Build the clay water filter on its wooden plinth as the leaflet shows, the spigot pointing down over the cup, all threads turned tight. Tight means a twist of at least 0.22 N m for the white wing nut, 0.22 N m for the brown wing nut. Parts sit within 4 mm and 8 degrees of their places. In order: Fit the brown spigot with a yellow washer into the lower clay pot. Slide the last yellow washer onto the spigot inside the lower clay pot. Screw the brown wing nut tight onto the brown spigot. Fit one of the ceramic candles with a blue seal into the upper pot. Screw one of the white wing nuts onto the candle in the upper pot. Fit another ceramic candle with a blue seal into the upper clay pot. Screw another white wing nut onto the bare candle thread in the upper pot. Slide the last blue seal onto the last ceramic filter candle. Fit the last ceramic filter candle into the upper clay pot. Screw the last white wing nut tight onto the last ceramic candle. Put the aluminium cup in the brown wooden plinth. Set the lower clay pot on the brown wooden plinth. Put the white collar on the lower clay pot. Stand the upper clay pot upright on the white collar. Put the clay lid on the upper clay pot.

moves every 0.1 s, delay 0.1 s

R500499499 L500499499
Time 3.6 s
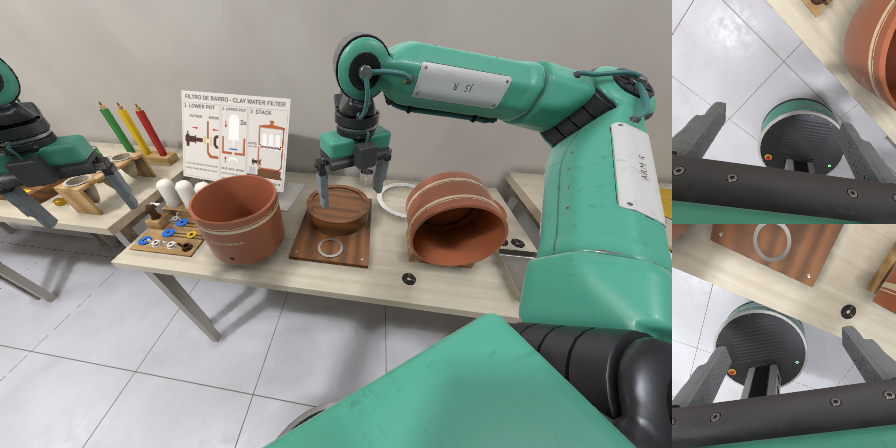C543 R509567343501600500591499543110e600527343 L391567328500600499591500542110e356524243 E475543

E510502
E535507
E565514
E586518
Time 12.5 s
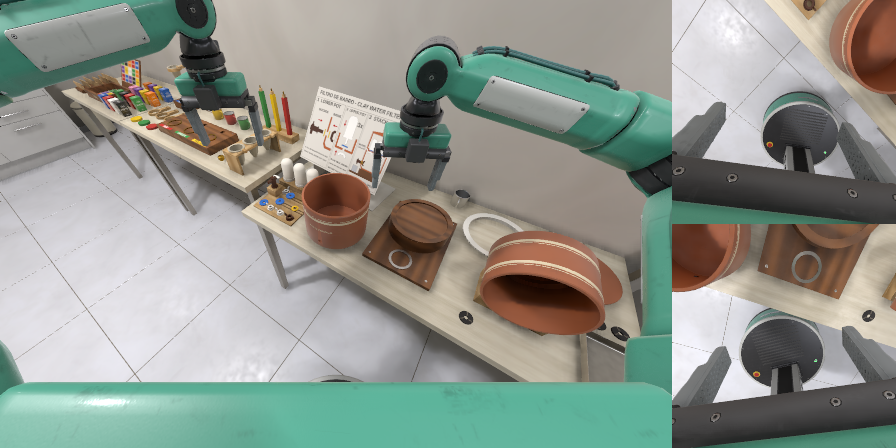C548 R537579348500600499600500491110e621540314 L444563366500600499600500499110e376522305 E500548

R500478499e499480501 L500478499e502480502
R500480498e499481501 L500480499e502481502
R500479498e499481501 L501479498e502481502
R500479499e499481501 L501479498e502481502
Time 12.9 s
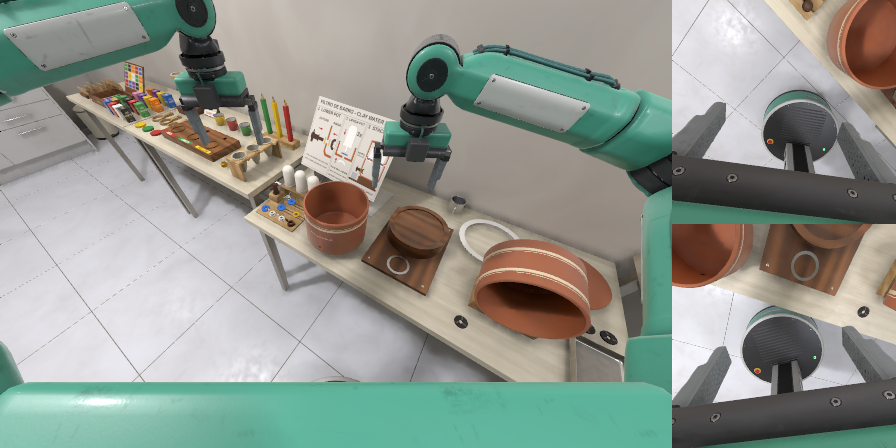C548 R537578348500600499600499491110e621540314 L444563366500600499600500499110e376522305 E500548

R500480499e499481501 L500480499e502481502
R500480499e499481501 L500480499e502481502
R500480499e500482501 L500480499e501481502
R501482499e500482501 L500482498e501481502
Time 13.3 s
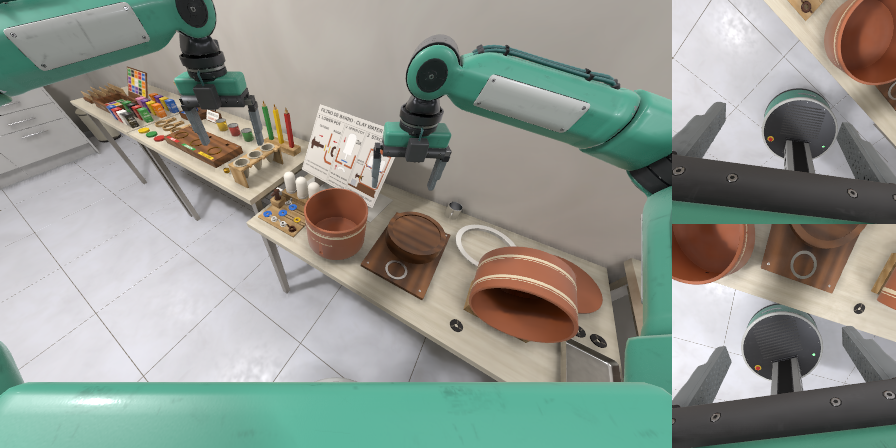C548 R537578348500600499600499491110e621539314 L444563366500600499600500499110e376521304 E500548

R501487499e500485501 L500487498e501485502
R500493498 L501493499e501492502
hold
hold
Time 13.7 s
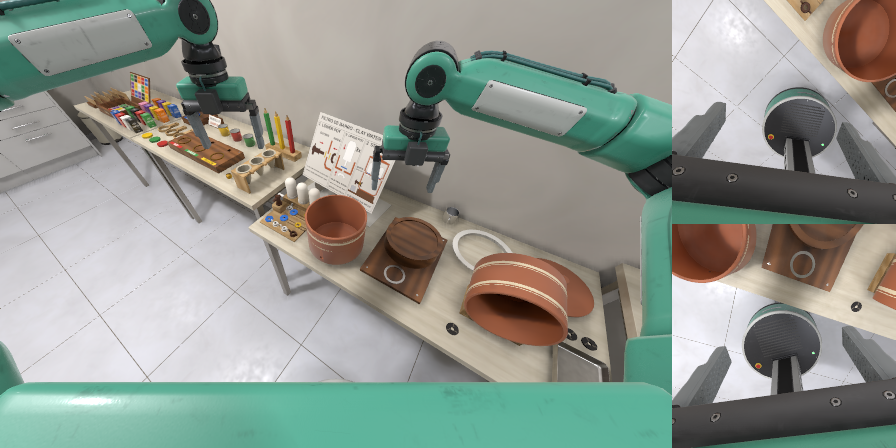C548 R537580348500600499600499491110e621541314 L444565366500600499600500499110e375522305 E500548

L500498499
hold
hold
B500501500
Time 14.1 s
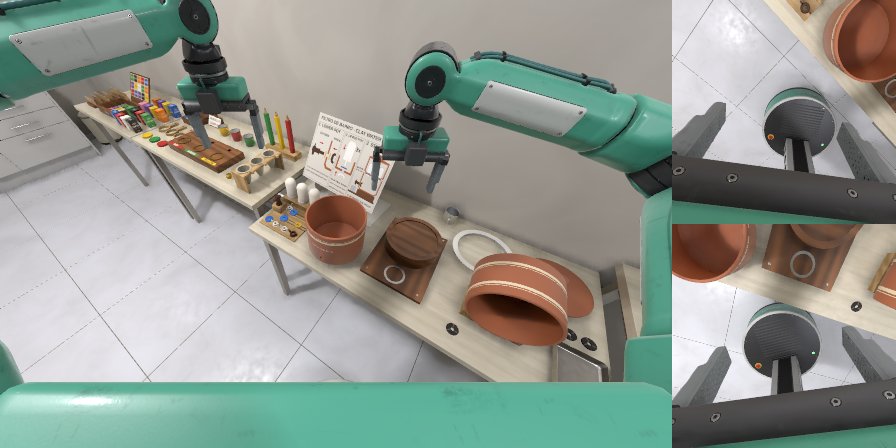C548 R537580348500600499600499491110e621541314 L444565366500600499600500499110e375522304 E500548

B502506498
B505513495
B508521492
B511528490
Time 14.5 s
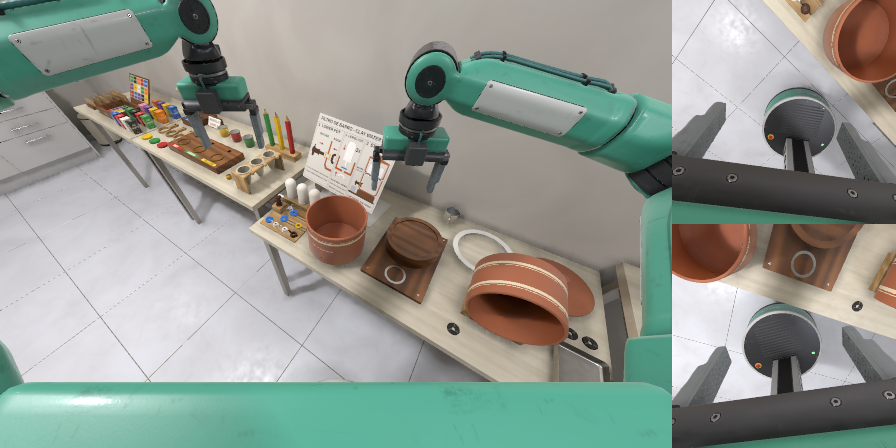C548 R537580348500600499600500491110e620541315 L444565366500600499600500499110e374523305 E500548

B514535487
B516541485
R499499499 B518547482
B520553480
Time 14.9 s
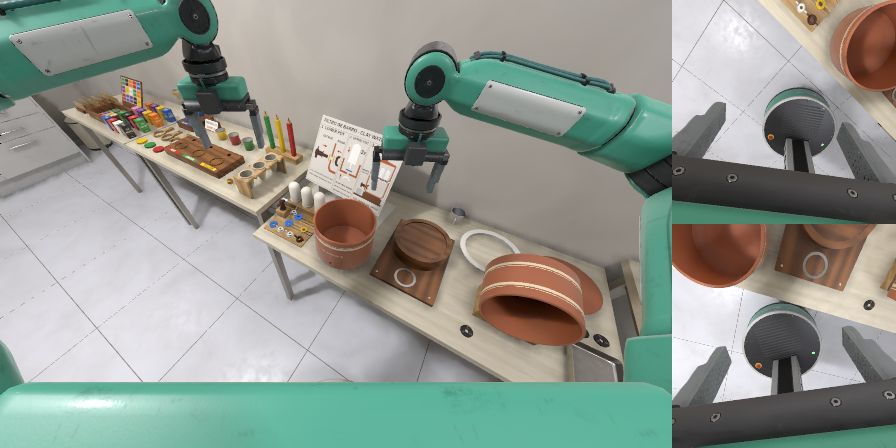C548 R537580348500600499600500491110e621541314 L444565366500600499600500499110e375523305 E500548

B522557479
B523560478
B525563477
B525565476
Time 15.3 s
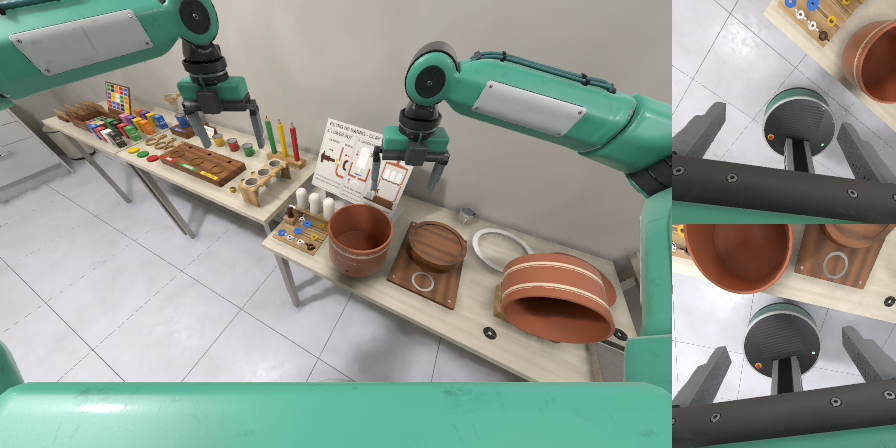C548 R537580348500600499600500491110e621541314 L444565366500600499600500499110e375523305 E500548

B526566475
B526568474
B526567475
B526566476
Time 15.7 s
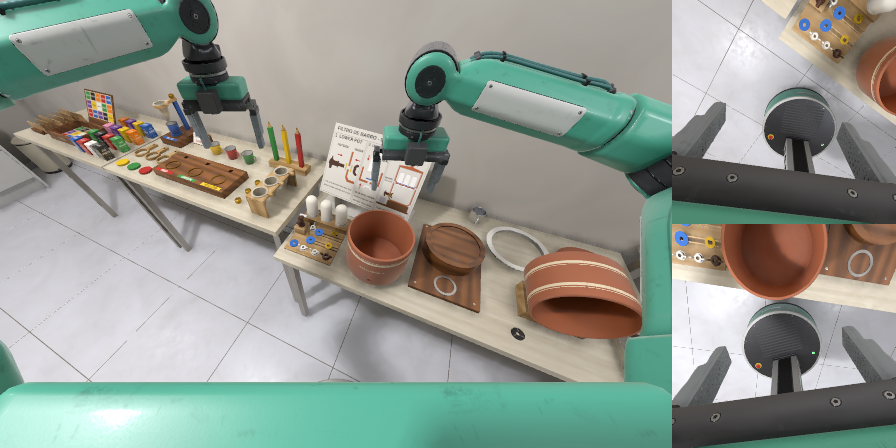C548 R537580348500600499600499491110e621541314 L444565366500600499600500499110e376522305 E500548

B525563477
B523561478
B522558478
B521552480
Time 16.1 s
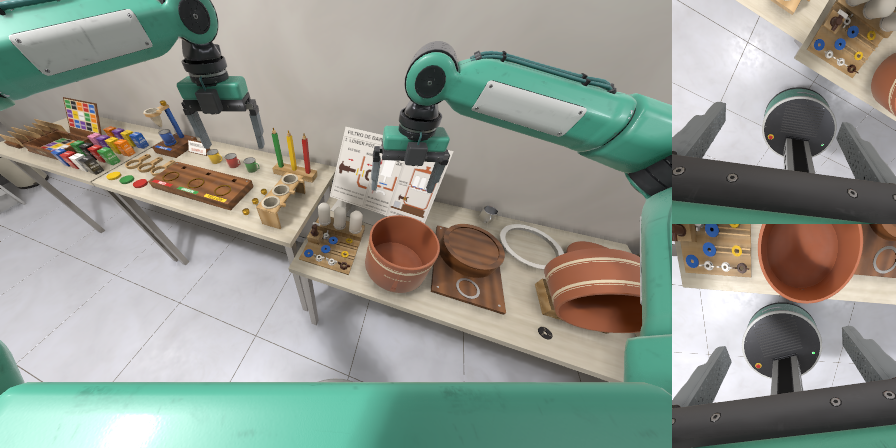C548 R537580348501600499600499491110e621541314 L444565366500600499600500499110e376522304 E500548

B519548482
B516543484
B514537486
B512530489
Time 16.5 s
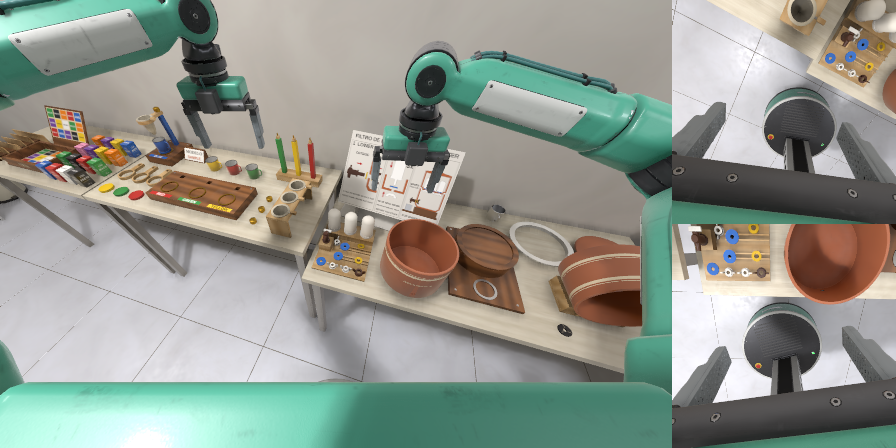C548 R537580348501600499600499491110e622541314 L444565366500600499600500499110e376522304 E500548

B508523492
B505515494
B503507497
R503499498
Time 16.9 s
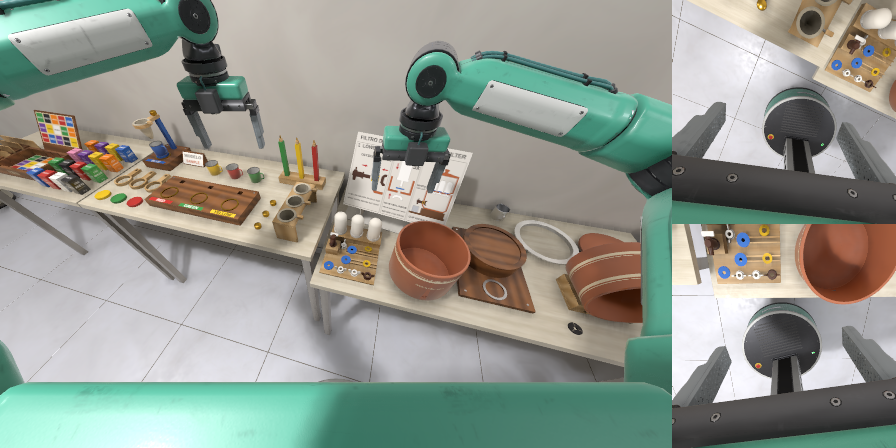C548 R537580348501600499600499491110e622541313 L444565366500600499600500499110e376522304 E500548

hold
hold
hold
R498502500500500500497
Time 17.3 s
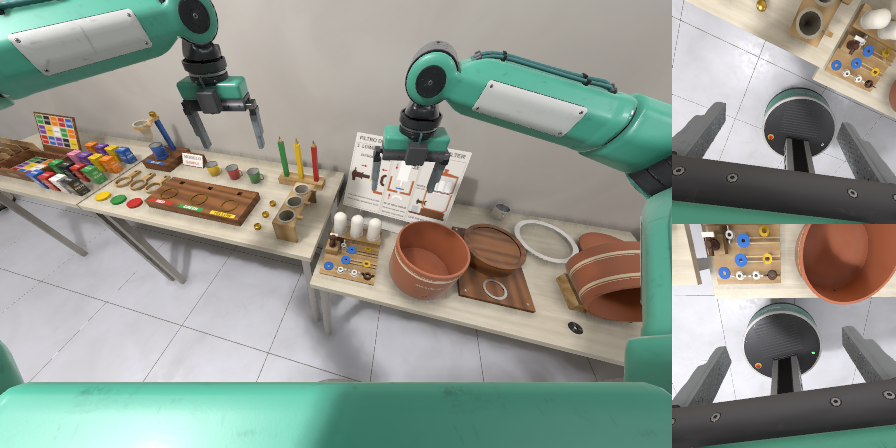C548 R537580348500600499600500491110e621541314 L444565366500600499600500499110e375522304 E500548

R493515506
R487530513501500500497
R481542518502501500500
R478547521502501500497
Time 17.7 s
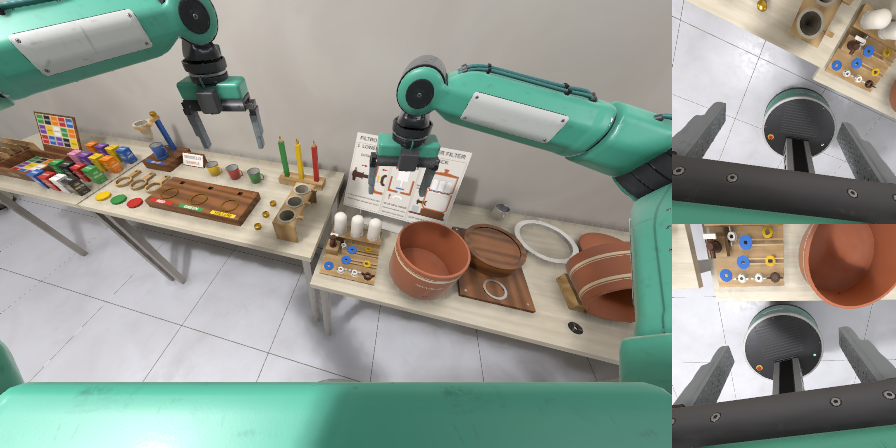C548 R534587351500600499600500491104e619544316 L444565366500600499600500499110e375522305 E500548

R476549521501501500500e476521516
R476550520501502500497
R476549520502502500500
R476548520502502500497
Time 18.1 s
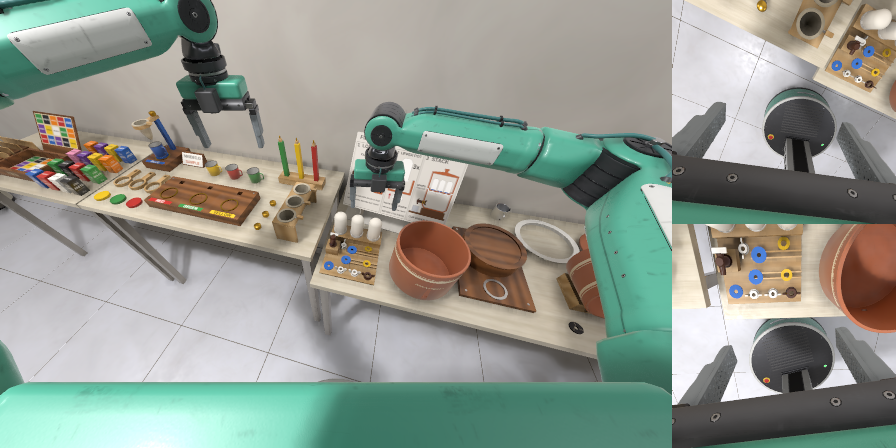C548 R526605359501600500599499489098e609553323 L444565366500600499600500499110e376522304 E500548

R475549520501502501500
R475550521501503501497e467527511
R475549520501503500500e464525510
R475549520500503501497e463526508
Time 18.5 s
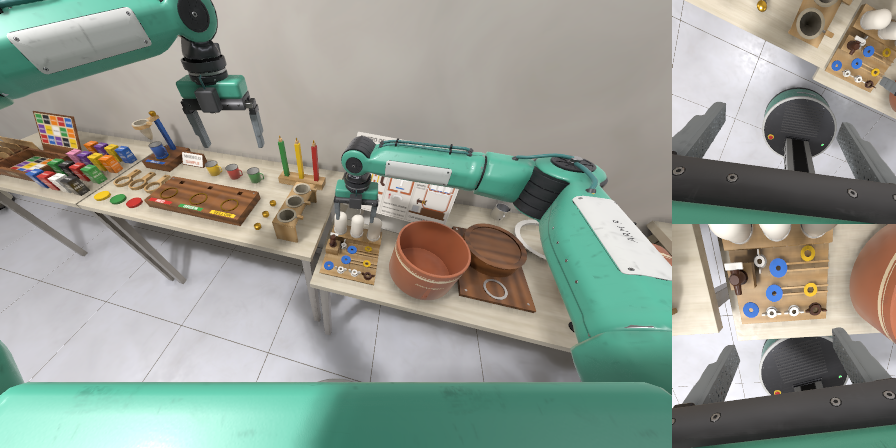C548 R515627368501600501599499486092e596565328 L444565366500600499600500499110e376522304 E500548

R475549519500504501500
R476547519500504501497
R478542517500504501500
R481536515500504501497
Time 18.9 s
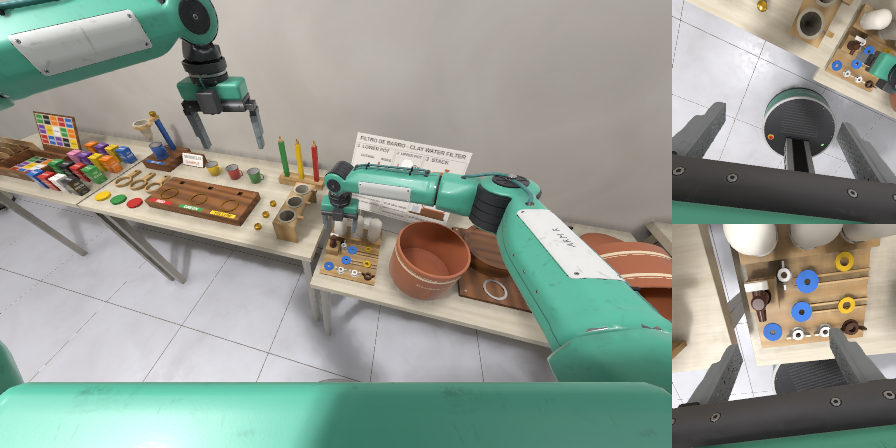C548 R503651378501600500598499480086e581577330 L444565366500600499600500499110e376522304 E500548

R486527511500503500500
R490519507500502500497
R495509503
R499502501501500501497
